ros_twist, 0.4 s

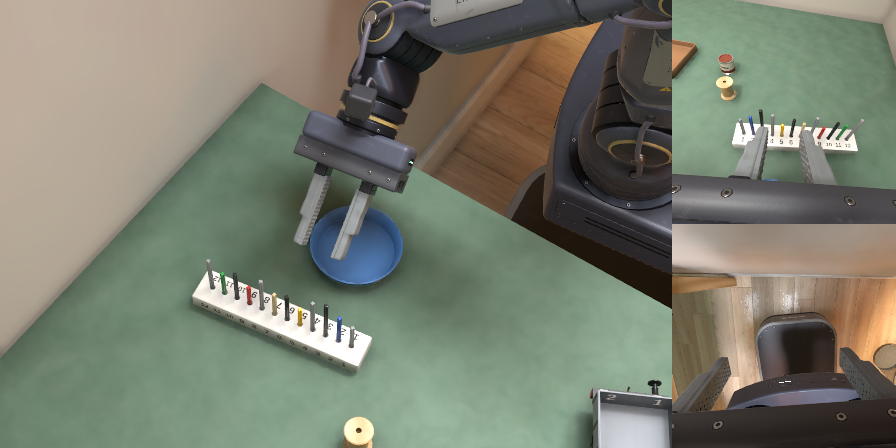R 374 48 968, 0 0 -100, 0 -100 0, 110. L 293 527 910, -4 81 -59, 100 5 -1, 31. Camera 7 1064 1875, 25 -49 -84, -88 -48 2

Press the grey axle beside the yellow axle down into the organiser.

right_twist: {linear: {x: 0.000, y: 0.000, z: 0.000}, angular: {x: 0.00, y: 0.00, z: 0.00}}
right_gripper: {position: 0.110}
left_twist: {linear: {x: 0.000, y: -0.002, z: 0.020}, angular: {x: 0.00, y: 0.00, z: 0.00}}
left_gripper: {position: 0.040}
